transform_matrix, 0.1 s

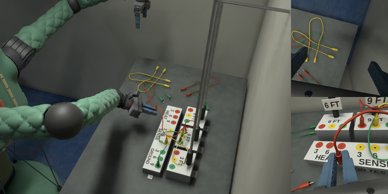R 748 265 113, 85 29 -44, 33 -95 0, 11. L 539 720 302, 0 0 -100, 0 100 0, 110. Base. Camera 1032 -835 1249, -21 71 -68, 95 30 1
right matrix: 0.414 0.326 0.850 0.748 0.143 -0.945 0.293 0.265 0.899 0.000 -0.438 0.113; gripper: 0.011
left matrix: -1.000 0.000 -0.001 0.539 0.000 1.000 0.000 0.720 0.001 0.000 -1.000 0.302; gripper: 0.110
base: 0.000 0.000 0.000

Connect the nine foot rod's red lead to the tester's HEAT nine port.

right matrix: 0.415 0.326 0.850 0.761 0.143 -0.945 0.293 0.269 0.899 0.000 -0.439 0.108; gripper: 0.001
left matrix: -1.000 0.000 -0.003 0.539 0.000 1.000 -0.001 0.720 0.003 -0.001 -1.000 0.302
